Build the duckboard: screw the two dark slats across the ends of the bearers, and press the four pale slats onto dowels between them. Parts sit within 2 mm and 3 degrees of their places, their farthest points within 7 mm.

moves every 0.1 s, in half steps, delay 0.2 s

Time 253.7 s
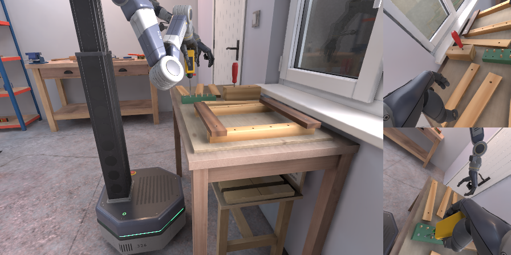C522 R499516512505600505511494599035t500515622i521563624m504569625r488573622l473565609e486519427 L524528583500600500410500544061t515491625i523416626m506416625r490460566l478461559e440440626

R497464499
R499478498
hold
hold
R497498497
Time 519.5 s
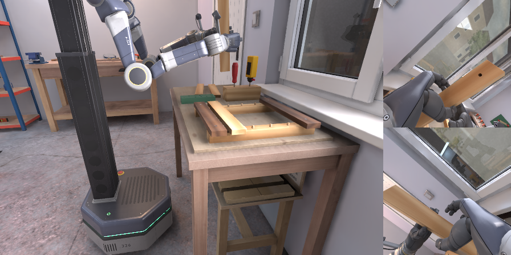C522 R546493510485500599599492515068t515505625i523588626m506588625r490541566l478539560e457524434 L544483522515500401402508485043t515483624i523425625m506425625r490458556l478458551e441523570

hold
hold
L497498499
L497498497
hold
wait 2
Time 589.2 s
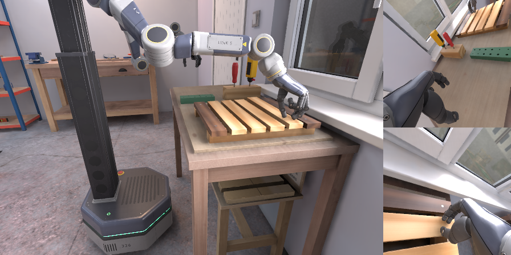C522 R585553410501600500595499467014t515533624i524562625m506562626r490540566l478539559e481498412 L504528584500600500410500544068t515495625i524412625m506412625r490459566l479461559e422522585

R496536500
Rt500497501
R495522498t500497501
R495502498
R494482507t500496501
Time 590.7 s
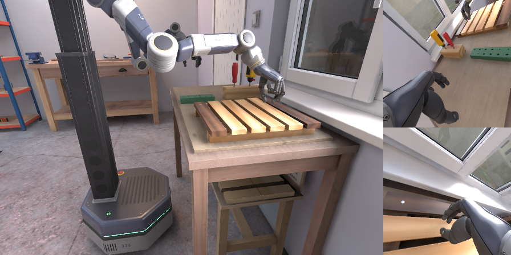C522 R579548448501600500595499467016t515531625i524562625m506562625r490540566l478539559e483503420 L504528584500600500410500544068t515495625i524412625m506412625r490459566l479461559e422523585

R483506588
R487512565
R492522535
R495526510
R498524501
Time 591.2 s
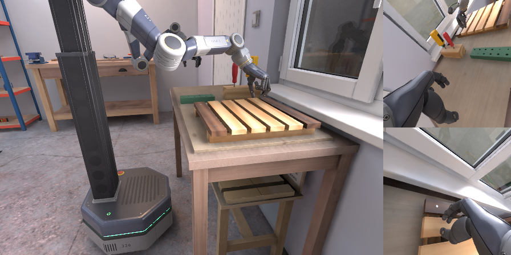C522 R575552469501600499594499467016t515531625i524562625m506562625r490540566l478539559e486503430 L504528584500600500410500544068t515495625i524412625m506412625r490459566l479461559e422522585

R497524499
R497530497t501501500
R497532497
Rt502501500
R498532494
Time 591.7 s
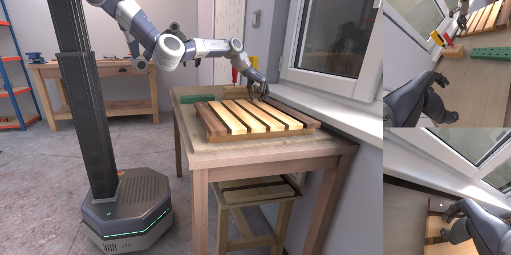C522 R575553470501600500595499468016t513531624i524562625m506562625r490540566l478539559e486504431 L503528584500600500410500544068t515495625i524412625m506412625r490459566l479461559e422522585

Rt504501500
Rt504501501
Rt503503500i500499500m500499500
Rt503509498i499496499m500496498r500500497l501501498
Rt504514496i499493498m500493497
Rt503513497i499495498m500495498r500500497l501501497
Rt503499501i501504501m500504502r500500502l500500502
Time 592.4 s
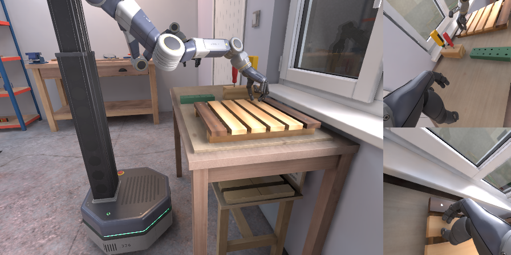C522 R575554470501600500595499468013t513532623i523560625m506560624r490540565l479539558e486504431 L503528584500600500410500544068t515495625i524412625m506412625r490459566l479461559e422522585

Rt502494503r500500502l500500502
R499518492t503481503i501516502m500514502
R497498493t503470502i501523501m500521501r500500501l500500501
R491474488499492503500t503457500i501534500m499529500
R482444481500478500500t502454495i500535497m499533498e488496458
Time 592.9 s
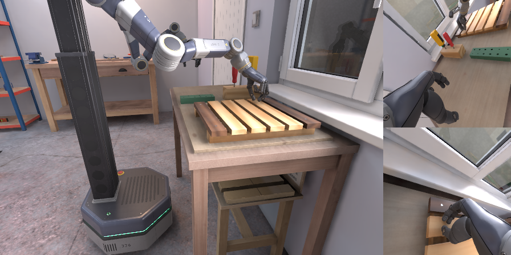C522 R576553469500600500595500467029t516526624i524570625m506570625r490540566l479539559e486504431 L504528584500600500410500544068t515495625i524412625m506412625r490459566l479461559e422522585

R468436468501470497500t499478498i499519500m500522500e475500441
R453456452500466500500t498497500m501510500e456510438
R445474442500464500500t498508503i500498502e442516439
R446482440500464500500
R446484440501466502500m500499501
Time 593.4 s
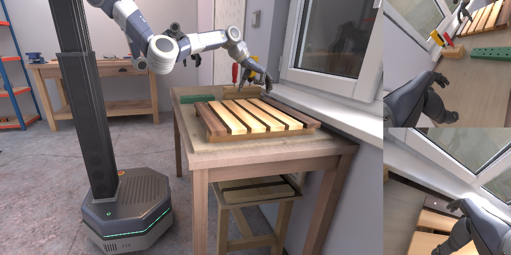C522 R568542461501600500600499491096t516490623i523601625m506601625r490540566l479539560e476506416 L504528584500600500410500544068t515495625i524412625m506412625r490459566l479461559e422522585

R446482440501466502500
R446482440500466500500
R446482440500464500500
R444482440498464501500e448492460
R444482440498466501500
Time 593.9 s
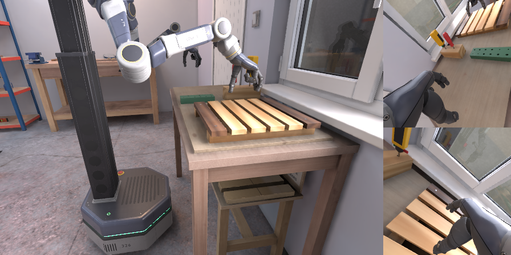C522 R551537443501600500596499528090t515494625i524599626m507599626r490540566l479539560e458509404 L504528584500600500410500544068t515495625i524412625m506412625r490459566l479461559e422522585

R446482440501466502500
R446482440501464502500
R446482440500464500500
R446482440500466500500
R446484440499466503500
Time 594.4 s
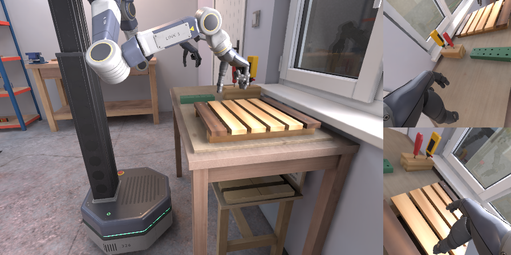C522 R537532428501600500583499555090t515494625i524599626m507599626r490540566l479539560e444507397 L504528584500600500410500544068t515495625i524412625m506412625r490459566l479461559e422522585

R447484441499466503500
R452484450500470500500e480478478
R463488461500476500500
R476492477498486501500
R490496491498494501500
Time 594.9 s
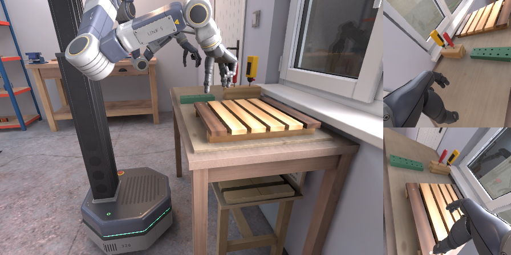C522 R523528412501600500563499578090t515494625i524599626m507599626r490540566l479539560e437502391 L504528584500600500410500544068t515495625i524412625m506412625r490459566l479461559e422522585

hold
hold
hold
hold
R498500501
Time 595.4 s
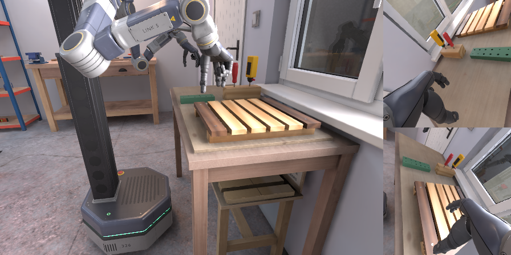C522 R521528410500600500559500581090t515494625i524599626m507599626r490540566l479539560e437502391 L504528584500600500410500544068t515495625i524412625m506412625r490459566l479461559e422522585

R498502501
hold
hold
hold
hold
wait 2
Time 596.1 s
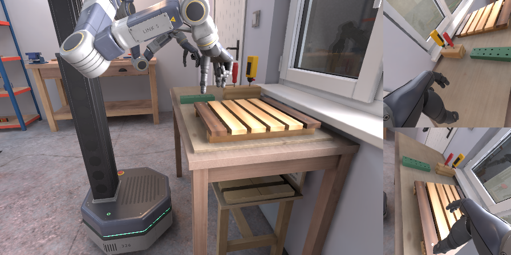C522 R521528410500600500559500581090t515494625i524599626m507599626r490540566l479539560e437502391 L504528584500600500410500544068t515495625i524412625m506412625r490459566l479461559e422522585

hold
hold
hold
hold
hold
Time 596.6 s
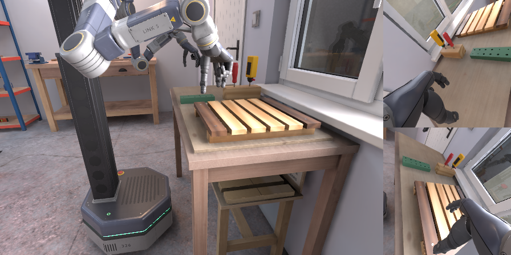C522 R521528410500600500559500581090t515494625i524599626m507599626r490540566l479539560e437502391 L504528584500600500410500544068t515495625i524412625m506412625r490459566l479461559e422522585

done
